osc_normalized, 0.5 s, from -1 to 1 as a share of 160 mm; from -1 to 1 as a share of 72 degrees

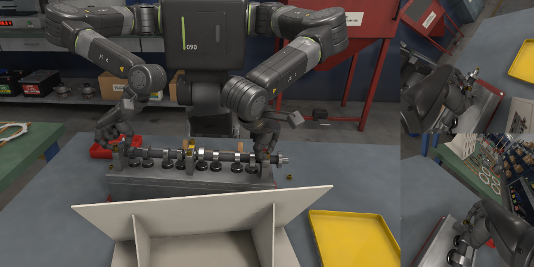R 470 -190 161, 1 0 -100, 2 -100 0, 2, tips 17 34 106, 19 57 108, 6 45 63, -10 42 56, -22 41 51. L 467 202 161, 0 -1 -100, 87 -49 0, 3, tips 18 -34 106, 18 -57 108, 7 -45 62, -10 -43 55, -22 -42 51. Base. Camera 1079 128 582, -86 -13 -50, -13 99 -2

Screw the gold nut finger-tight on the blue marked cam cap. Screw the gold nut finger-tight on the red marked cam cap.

[0.003, -0.006, 0.001, 0.003, -0.003, 0.064, 1.00, -0.002, -0.032, 0.017, -0.006, 0.049, 0.027, 0.000, 0.000, 0.000, 0.000, 0.000, 0.000, -0.003, 0.000, 0.000, 0.001, -0.003, 0.001, 0.003, 0.001, 0.068, 1.00, -0.002, 0.040, 0.017, -0.004, -0.041, 0.022, 0.000, 0.000, 0.000, 0.000, 0.000, 0.000, 0.000, 0.000, 0.000, 0.000, 0.000, 0.000]
